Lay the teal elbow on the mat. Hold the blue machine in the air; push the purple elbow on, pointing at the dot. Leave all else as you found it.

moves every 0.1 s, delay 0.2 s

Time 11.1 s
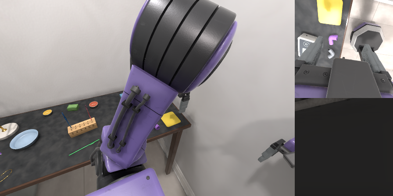C539 R594600283500600500537500407094e584544200 L532601361500600500537500407094e507511288

hold
L498501504
L495503511501500499500
L491508523501500497500
L486512536502500496500e499502531
L480516549502499495500e505507540
L476519559503499494500e503510549
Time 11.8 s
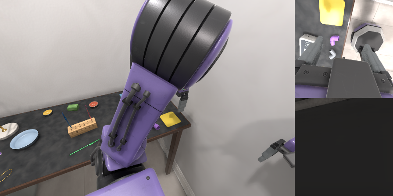C539 R593600283500600500537500407094e583544200 L531601364501600501537500407094e507511291

L474521566503499493500e496512557
L472522569504500493500e487515562
L471523570504499492500e481518562
L470523570504499492500
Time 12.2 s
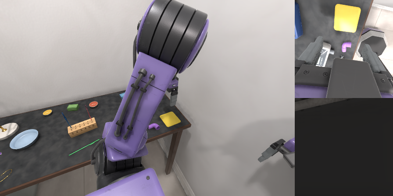C539 R593600283500600500537500407094e583544200 L524607381507600502538499407094e507514306

L471523570504499493500
L471522570504499493500
L472521567504499493500
L474520562504499493500
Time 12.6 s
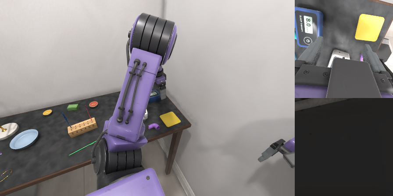C539 R594600283500600500537500407094e584544200 L516614403516599505538499408094e500521326

L478516551504500494500
L484512538e486528526
L490507525503500498500
L495503513502499499500
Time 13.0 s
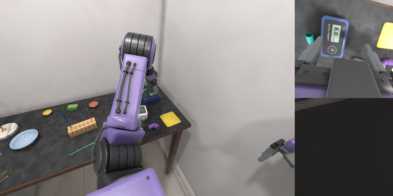C539 R594600283500600500537500407094e584544200 L507622425524597509538499408094e490534345

hold
hold
hold
hold
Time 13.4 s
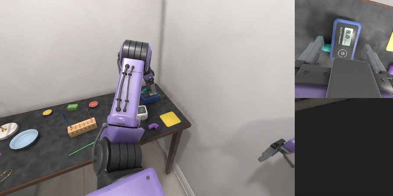C539 R593600283500600500537500407094e583544200 L505623430525596510539500408094e489537347

L502509498
L504519497
L506531497
L508538498
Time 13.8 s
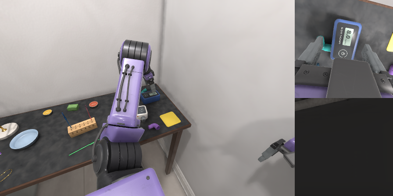C539 R594600283500600500537500407094e583544200 L505624430525596511539500408094e490537347

L509541500
L510540501
L509536503
L508531503
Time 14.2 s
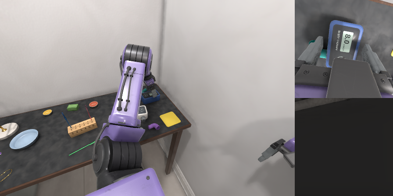C539 R593600283500600500537500407094e583544200 L507634429525596511539500408094e491541349

L505520502
hold
L501503500
hold
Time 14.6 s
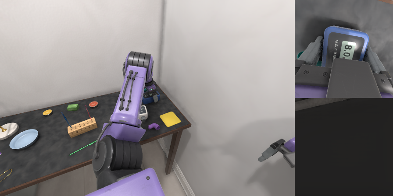C539 R593600283500600500537500407094e583544200 L510645430525596510539500408094e492548353

hold
L500500500500500499460
L500500500500500500460
L500499500500500500490
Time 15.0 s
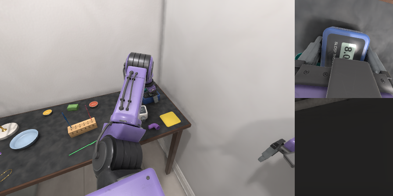C539 R594600283500600500537500407094e584544200 L510646430525596511539500408089e492548353

L500500500500500500490
L500499500500500499490
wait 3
L500500500500500500500
hold
R498500501501498498472 L500496500
R493501505504494496500 L500490500
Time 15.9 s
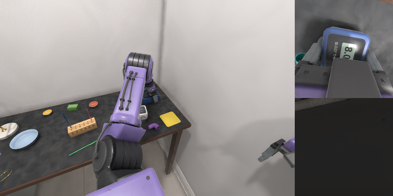C539 R593600283500600500537500407094e583544200 L510646430525596511539500408084e492548353

R486503510508487491500 L500479500
R479504515513480486500 L500467499e503483491
R473505519517474481500 L500457497e504478488
R468505523519470479500 L501451494500500501500
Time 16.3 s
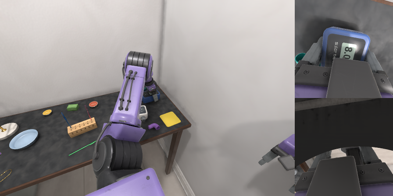C539 R590601286508599507548502412066e584543198 L510641430526596511539500408084e491546351

R465505525520468478500 L502453486498500503500
R463505526520468478500 L505459474497501505500
R463505527521468478500 L508470459495501508500
R462504526521467478500 L511481444494501510500
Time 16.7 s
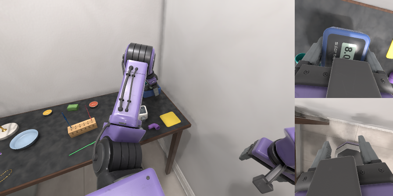C539 R581603293523593529572504431066e585543195 L511628428524596510539500408084e493539348

R461503526521467478500 L513491434492500512500e532471459
R460503525521467477500 L514496429491500513500e536475457
R459504525521467477500 L514499427491500514500
R458504525521467477500e505514509 L514500426491501514500
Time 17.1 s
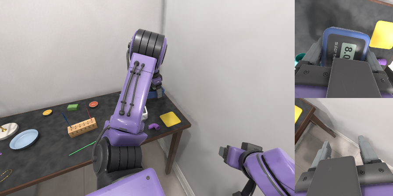C539 R568604303528573562593493465066e585543195 L515622408512599503539498408084e502527334

R457503524521467478500e507521511 L513501426491501514500
R456503523521467478500e509529513 L513500426491501514500
R456503523521467477500e510533513 L513500426490501514500
R456504523521467477500e510539514 L513500426490501514500
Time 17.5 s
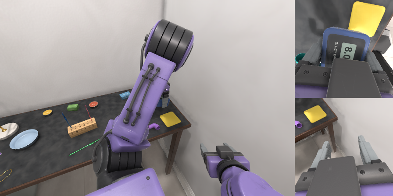C539 R554605311517551585596473497066e587548198 L519623385498600494539496408084e512521318

R455504522521467477500e510543513 L514500426490501514500
R455504521521468477500e509549513 L513499428491500514500
R456504520521468477500e507555513 L512499433492500513500
R457504518520469478500 L510499440493500512500
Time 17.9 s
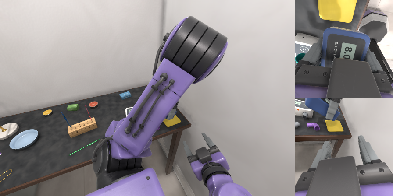C539 R541606318497531595585451519066e589557201 L523622365485598486539493408084e518520307

R462504516518472480500 L509499451493501510500
R470505513515478484500 L507499463494501507500
R480505509510485489500 L504499476496500505500e498499492
R490503505506492494500 L502500487
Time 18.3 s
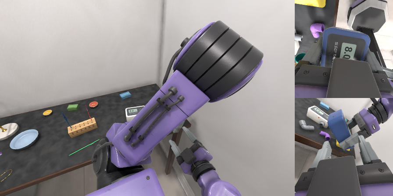C539 R526608324467514593559426532066e590577206 L527622345472593478540491409084e522520293

hold
hold
L500499499
hold
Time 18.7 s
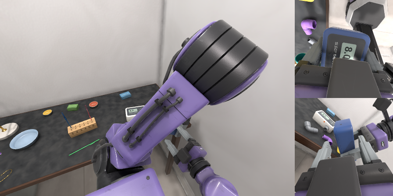C539 R524608325461511592553421532066e590582207 L527622342470592477541491409084e522520292

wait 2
R497501506
R494502513
R491503521
R489503526499500499500
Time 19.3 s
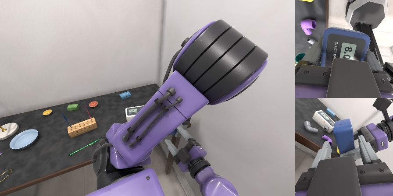C539 R523608326461511592553421532066e589583209 L527622342470592477541491409084e522520292

R488503528
R487503528
R489503525500500500500
R490502521
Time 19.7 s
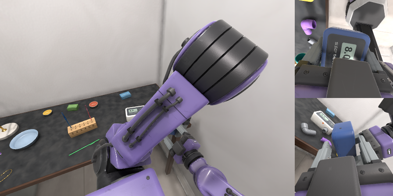C539 R521609334461512591553421532066e586583214 L527622342470592477541491409084e522520292

R494501514
hold
hold
hold
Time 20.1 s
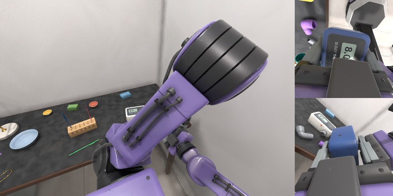C539 R517610341461512591553421532066e580584221 L527622342470592477541491409084e522520292

R500500499500500500460
R500500499500500500460
R500500499500500500460
R500500499500500500490
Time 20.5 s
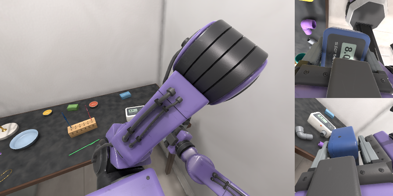C539 R517610342461512591553421532054e580584221 L527623342470592477541491409084e522520292

R500500499500500500490
R500500499500500500490
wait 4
L500499500500500500510
hold
hold
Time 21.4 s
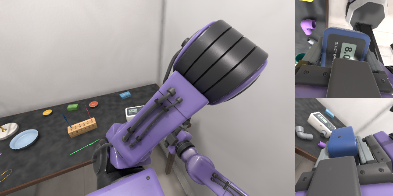C539 R517610342461512591553421532054e580585221 L527623342470592477541491409089e522520292

hold
L501495500
L504486502
L508473506
L513460510
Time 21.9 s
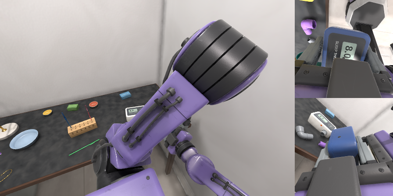C539 R517610341461512591553422533054e580584221 L527622342470592477541490409094e522520292

L510454515501500499500
L502455522502500497500
L488465529504500494500e483490504
L474476536506500492500e481490508
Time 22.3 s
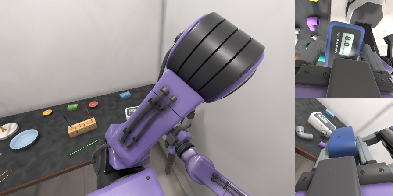C539 R517610342461512591553422533054e580584221 L531610345470593477541491409094e517516291

L467487536506500491460e481491509
L469493531506499492460
L477496522504499494460
L487498512503500497473
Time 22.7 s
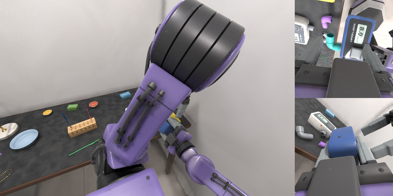C539 R517610342461512591553422533054e580584221 L525602355477596482540492409093e512514293

hold
hold
R500499500
hold
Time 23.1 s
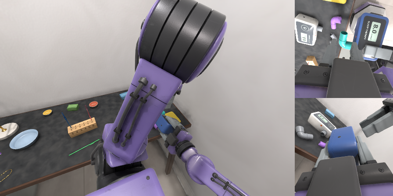C539 R517610341461512591553422533054e580584221 L519601361483597485540493409034e509513295

hold
hold
hold
L498507498
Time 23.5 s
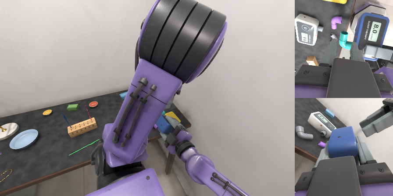C539 R517610342461512591553422533054e580584221 L519601361483597486540494409034e509513295

L497516497
L495526495500500501500
L494532495
L494532495
L495527495
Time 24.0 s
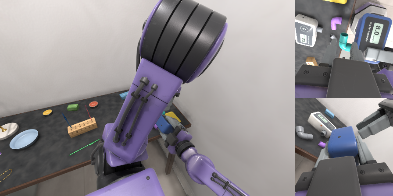C539 R517610342461512591553422533054e580584221 L518605360482597486540494409034e509513296

L496517497
hold
L499503499
hold
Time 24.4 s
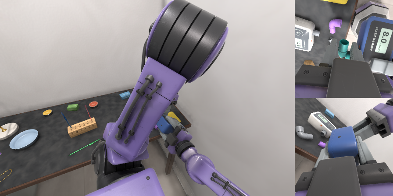C539 R517610342461512591553422533054e580584221 L516615359482597485540494409034e511514298

hold
L500499499500500500466
hold
hold
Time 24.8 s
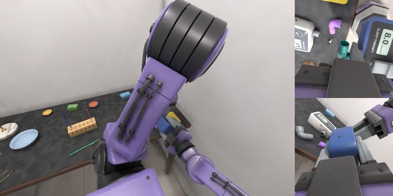C539 R517610342461512591553422533054e580584221 L516615359482597486540494409034e512514299

hold
hold
L500500500
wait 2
L499500502501500500500
L498499504
L497500506502501500500
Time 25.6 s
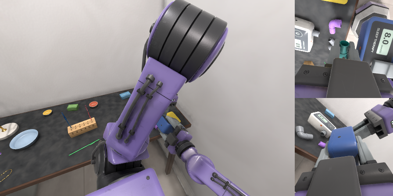C539 R517610342461512591553422533054e580584221 L516615359482597485540494409021e512514299

L497500508
L497500509503502501500
L496500511503503501500
L496500511
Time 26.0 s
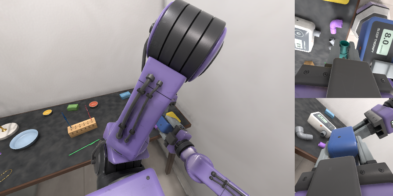C539 R517610343461512591553421532054e580584222 L516616360482597486541494409021e512515300

L495500512503503501500
L496500510
L496500508
L497500507
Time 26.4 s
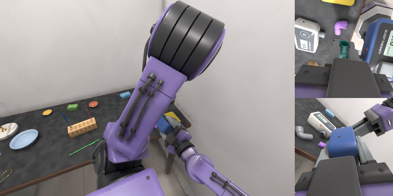C539 R517610342461512591553421532054e580584221 L514616363480597489538497408021e512515301

L497500506
L497500504
L498500502
hold
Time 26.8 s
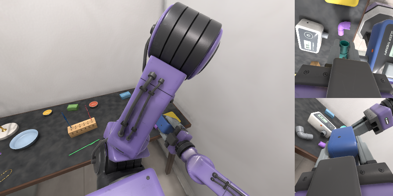C539 R517610342461512591553422533054e580584221 L514616365480597489538498407021e512515302

hold
hold
L497500507e503502505
L495502514500498499500
L498506520501489499500
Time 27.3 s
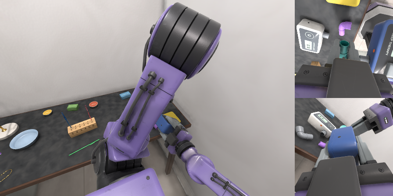C539 R517610342461512591553422533054e580584221 L513616366480597489538498407021e512515303

L505511521502478498500
L513514518504468497500
R500499499500500501500 L518516515504462497500
R502498499498502507500 L521516513504459496500
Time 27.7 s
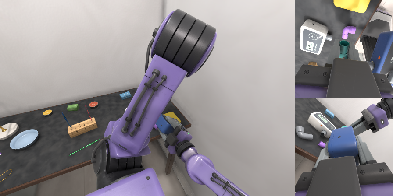C539 R517611342461512591553422533054e580585221 L513618372483598488550498414021e513518308

R504498498495505514500e502508497 L522516512504458496500e513515513
R506497498491508525500e503510495 L523517512504457496500
R508497497488511533500e504512493 L522517513504457496500
R510496497486513539500 L523517513504457496500
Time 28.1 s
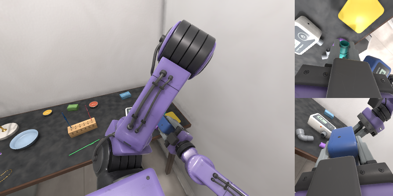C539 R518610341463511592561428533054e581585221 L520624376493599486583499445021e517522314

R511496497485514542500 L522518513504459496500
R511496497485514543500 L519522511504464497500
R510497497484514543500 L515527509503470497500
R510497497484514543500e501514495 L510531506502480498500
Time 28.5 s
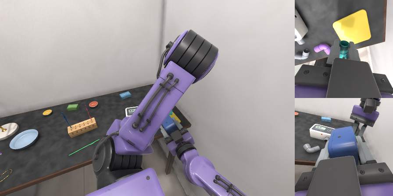C539 R521609341471512595589466531054e582589219 L527629381502599490599497489021e521527317

R510497497484514543500 L505533503
R510498496485514543500 L502532501
R510498496485514542500 L501527500
R510498496485514542500 L500518500501499500500
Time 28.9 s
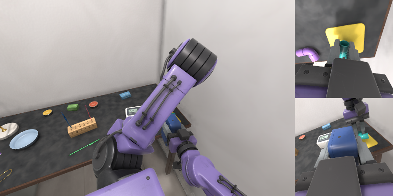C539 R525608340480518596596523515054e582594217 L530641383506600492599495511021e524533322

R509498496484514543500e498515496 L500509499501499500512
R509498496484514543500e497517497 Le503502499
R508498496485513541500e496518497 L500500499
R506498496490509529500
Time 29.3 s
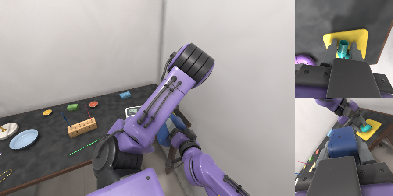C539 R528608339485526595579562496054e582597216 L530645383506600493599495512033e525535324

R503499498495505516500
hold
hold
R500499499500500501500
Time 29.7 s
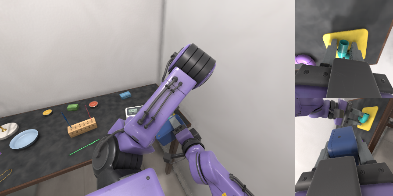C539 R529608338485532594555582481054e581601215 L530645383506600493599495512033e526535323

R500499499
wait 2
R501499499498502506500 L500490500
R502499499495504512500 L500480499
R504498497492507522500 L499464499500498500500
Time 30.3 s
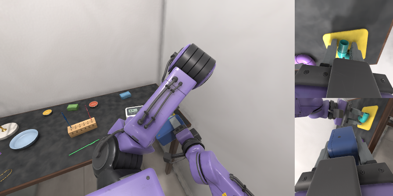C539 R529608338485532594553582481054e581601215 L531645383506600493599495512033e526535323

R505498496490509529500 L497455497500494501500e495480479
R506498496488511534500e493515499 L491461494499482502500e499484477
R506498496488511534500e492516500 L486475489499469504500
R505498497489510530500e493514500 L482489487499460505500
